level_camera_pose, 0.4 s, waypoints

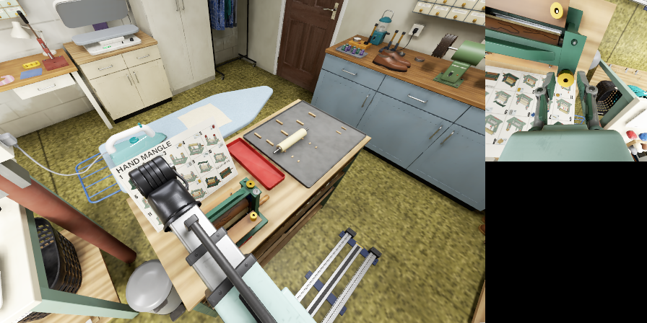R -181 560 235, 0 100 0, -56 0 -83, 39. Base. Head 50 50. Camera 778, 0 77 64, 100 0 0
R455640309500600500444500417039 B500500500 E500500

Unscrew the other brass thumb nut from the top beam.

R455640309500600500485500401021
